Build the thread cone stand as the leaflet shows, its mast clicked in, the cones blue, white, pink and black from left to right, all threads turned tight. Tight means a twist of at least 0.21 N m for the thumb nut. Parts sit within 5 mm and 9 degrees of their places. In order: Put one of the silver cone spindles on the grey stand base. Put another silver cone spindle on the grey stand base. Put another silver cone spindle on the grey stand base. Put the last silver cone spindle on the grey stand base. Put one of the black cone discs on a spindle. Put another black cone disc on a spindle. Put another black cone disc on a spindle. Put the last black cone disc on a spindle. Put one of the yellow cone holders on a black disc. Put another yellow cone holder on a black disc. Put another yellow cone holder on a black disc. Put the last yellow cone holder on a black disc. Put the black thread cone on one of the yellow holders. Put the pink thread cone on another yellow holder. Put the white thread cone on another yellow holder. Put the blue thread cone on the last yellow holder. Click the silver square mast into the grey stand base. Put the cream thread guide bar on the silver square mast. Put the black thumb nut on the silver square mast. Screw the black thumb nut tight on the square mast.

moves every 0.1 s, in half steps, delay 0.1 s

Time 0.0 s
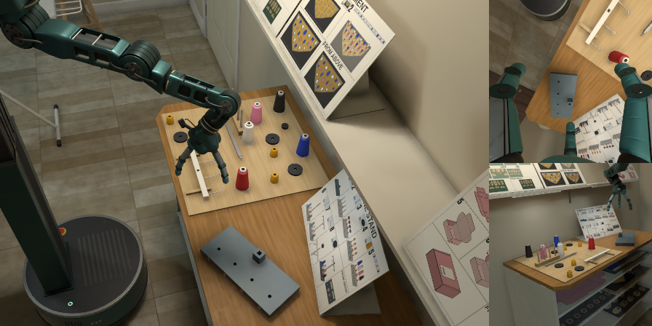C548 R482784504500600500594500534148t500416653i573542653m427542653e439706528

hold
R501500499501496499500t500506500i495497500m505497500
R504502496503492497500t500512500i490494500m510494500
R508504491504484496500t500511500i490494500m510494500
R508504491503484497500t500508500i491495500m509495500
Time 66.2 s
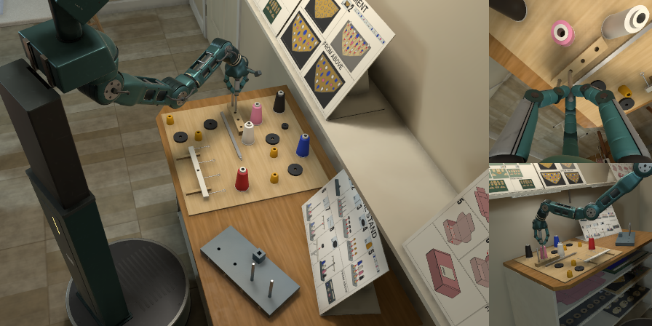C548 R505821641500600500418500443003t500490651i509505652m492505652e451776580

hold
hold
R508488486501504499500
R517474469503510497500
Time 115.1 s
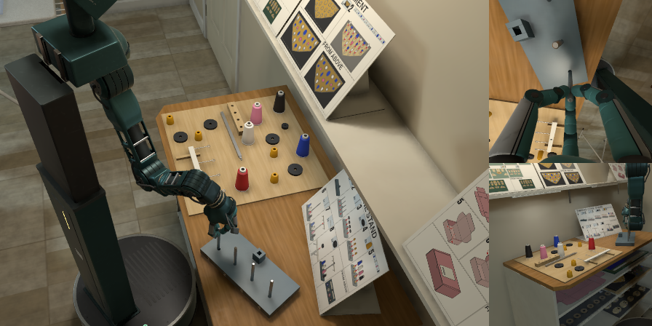C548 R494826473497600502400497501005t500490651i509505652m491505651e438803510

R500500500t501512494i487489491
Rt501512494i487489491m513492492
Rt501512493i487489491m513492492
Rt501512493i487488491m513492492
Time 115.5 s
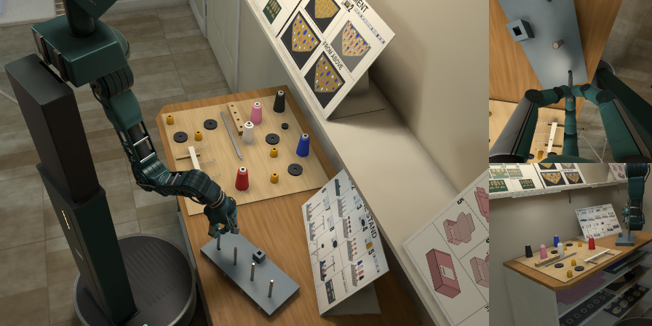C548 R495826473497600502400497501005t500489652i509505652m491505651e438803510

Rt501512493i487488491
R499500501i487488491m513492492
R499500501t501512494i487488491m513492492
R499492501503500500500t501512494i487488491m513492492
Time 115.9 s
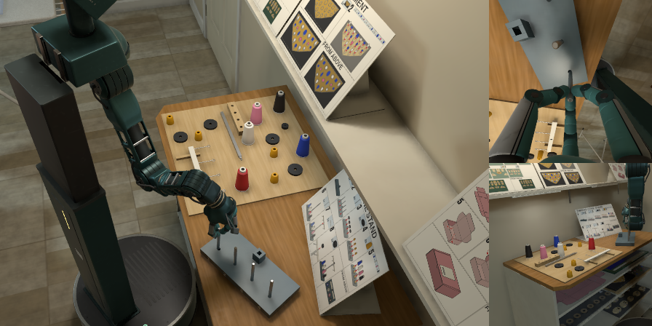C548 R494826473497600502400497501005t500490651i509505652m491505651e438803510

R497482503t501512493i487488490m513492492
R497482500501500501500t501512493i487488490m513492492
Rt501512493i487488490m513492492
Rt501512493i487488491m513492492
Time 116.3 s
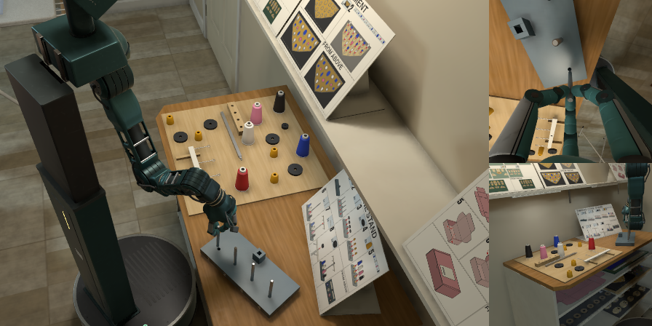C548 R494823473496600503400496501005t500490651i509505652m491505651e439803509

Rt501512493i487488491m513492492
Rt501512494i487488491m513492492
Rt501512493i487488490m513492492
R501500501499500499500t501512493i487488490m513492492
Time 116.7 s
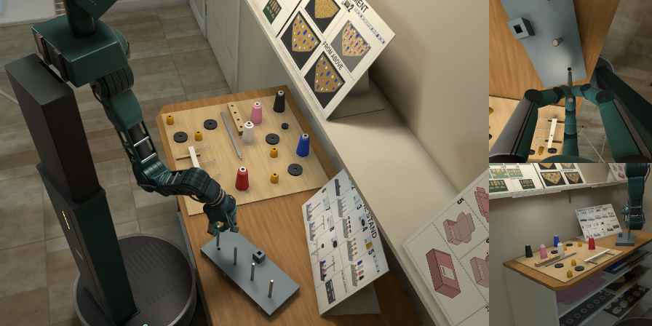C548 R494823473496600503400496501005t500489651i509505652m491505651e439803509

R503500500496500496500t501512493i487488490m513492492
R503504500494500497500t501512493i487488490m513492492
R500508500496500499500t501512493i487488490m513492492
R500512500t501512494i487488491m513492492
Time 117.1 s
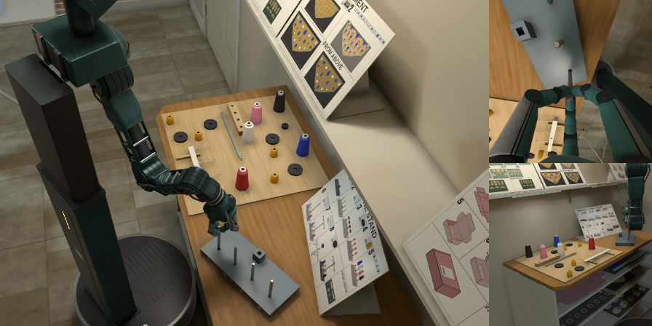C548 R494824473498600500400498501005t500489651i509505652m491505651e439803510

R500512500t501512494i487488491m513492492
R500510500t501512493i487488490m513492492
R500510500t501512493i487488490
R500510500t501512493i487488490m512492492
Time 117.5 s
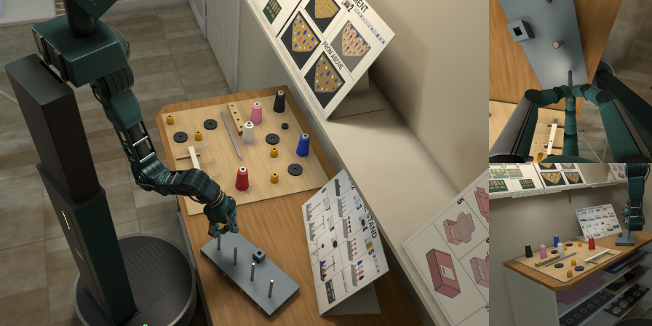C548 R494826473498600500400498501005t500490651i509505652m491505651e437804511

R500510500t501512493i487488490
R500510500t501512493i487488490
R500510500t501512494i487488491
R500510500t501512494i487488491
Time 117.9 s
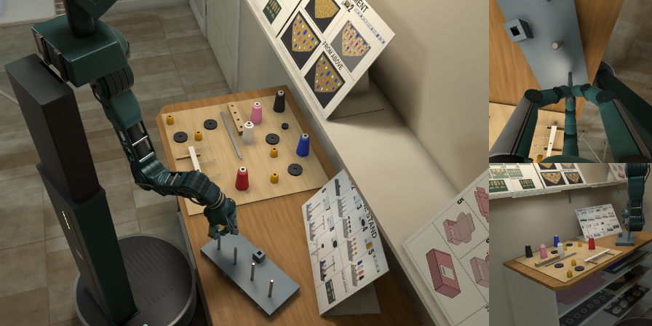C548 R494828473498600500400498501005t500489651i509505652m491505651e437804512

R499510501t501512494i487488491
R499512501t501512493i487488490
R500512500t501512493i487488490
R500508500t501512493i487488490
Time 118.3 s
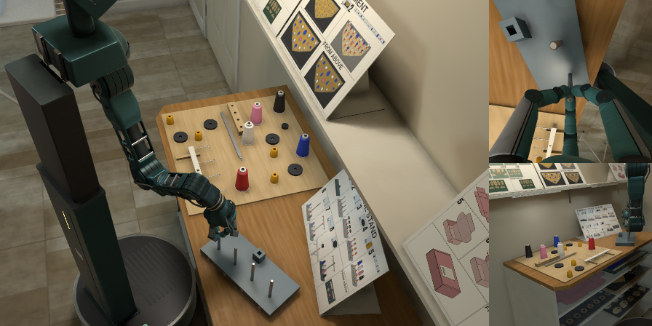C548 R494831473498600500400498501005t500490651i509505652m491505651e436805513

Rt501512493i487488490
R500500500t501512493i487488490
Rt501512493i487488490
Rt501512494i487488491
Rt500507496i493493495m507496496
Rt500501500i499499500m501500500
Rt500499500i501500500m499500500
Rt500499500i501501500m499501500
Rt500498499i501501499m498501499
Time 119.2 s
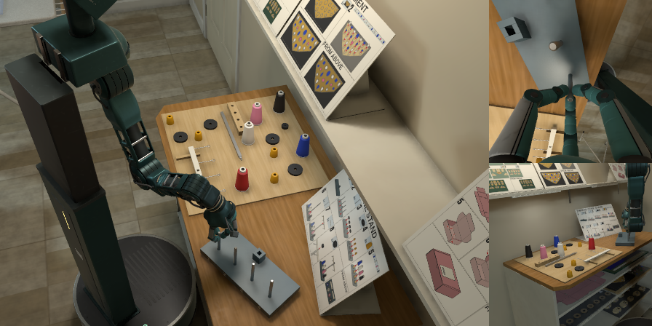C548 R494831473498600500400498501009t500488652i511506652m489506652e436805513

Rt500498499i502501499
Rt500494500i506504500m495503500
Rt500494501m495503501
hold
Rm498501501
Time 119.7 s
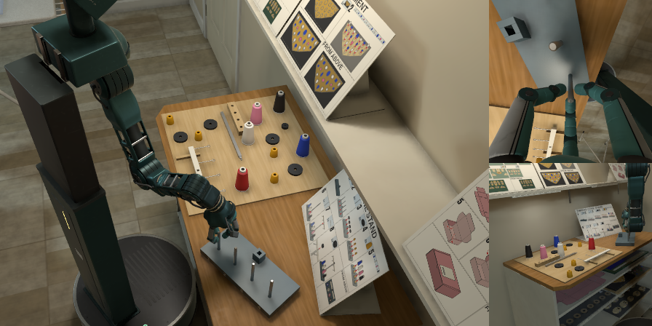C548 R494832473498600500400498501019t500482652i515509652m485509652e436805513

R500492500
R500476500t500499500m499501500
R510462507500498500500t500494500i505503500m495503500
R534458522500490500500t500489500i510506500m490506500
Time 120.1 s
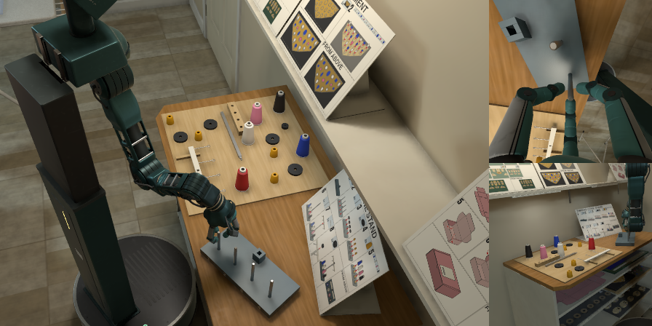C548 R494829473498600500400498501023t500480652i517510652m483510652e436804512

R557466539501482499500t500485500i513508500m487508500
R574482553501476499500t500484500i514508500m486508500
R580492561501474499500m490506500
R580496567501474499500
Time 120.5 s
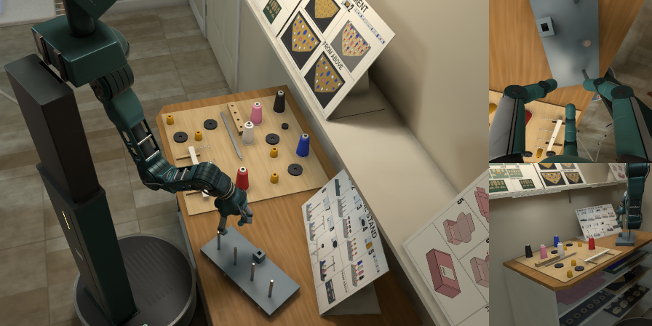C548 R505823480499600500401499490054t500464652i530517652m470517652e444802511

R576496571501474499500
R570494577501476499500
R567494580501476499500
R562494583501476499500
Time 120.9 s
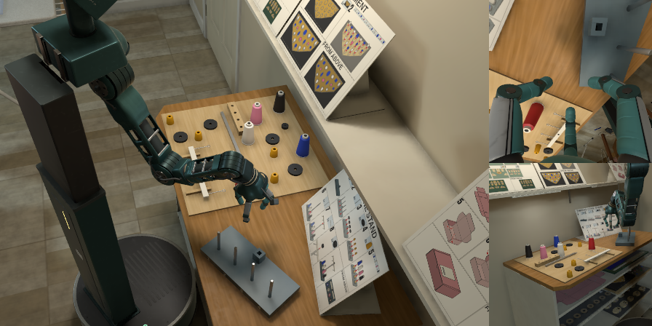C548 R522822497499600501405499470066t500459652i535520652m464520652e456797515

R556494586501476499500
R549492584501478499500
R542494574501480499500
R530496558501484499500
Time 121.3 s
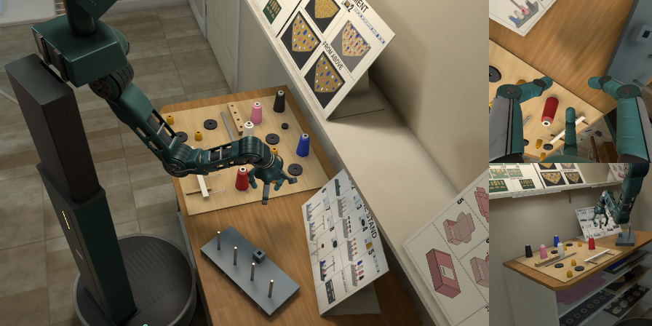C548 R533821512498600501410499456066t500459652i535520652m464521652e462794519

R519498535501490499500
R507498515
hold
hold
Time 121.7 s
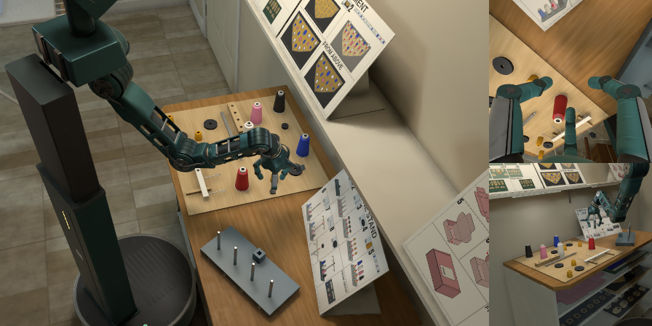C548 R537820521499600501414500449066t500459652i535520652m464521652e465793522

hold
R500500500
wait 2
R500502500
hold
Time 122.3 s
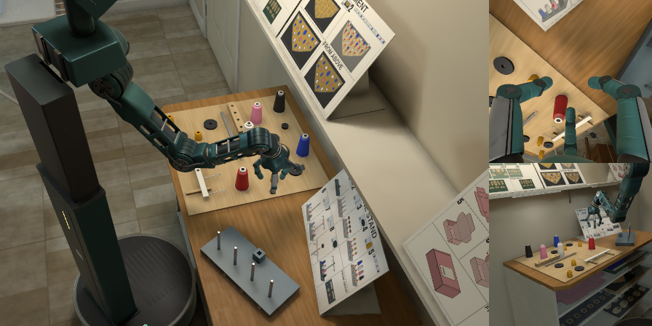C548 R537820521499600501414500449066t500459652i535520652m464521652e465793522

hold
hold
R500502500
R500514500e500514500
R500532500e500532500
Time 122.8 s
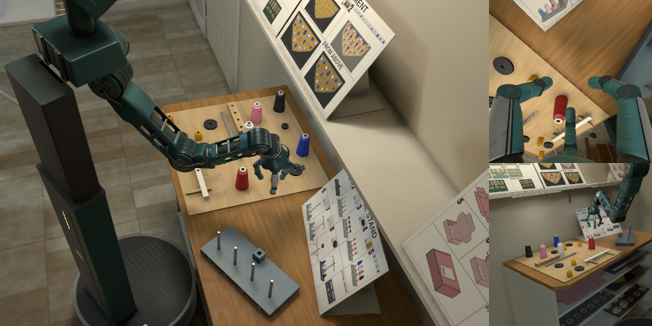C548 R537821521499600501414500449066t500459652i535520652m464521652e465793522

R499548501e499544501
R501552501e497546500
R500548500e499544501
R500542500e500542500
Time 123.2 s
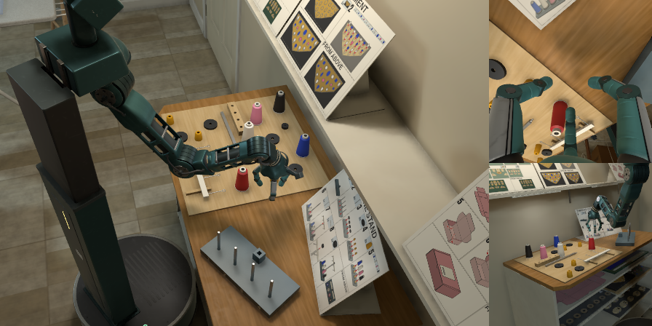C548 R537831521499600501414500449066t500459652i535520652m464521652e465801523

R500538500e501540499
R500528500e504538499
R500512500e504522499
R500502500
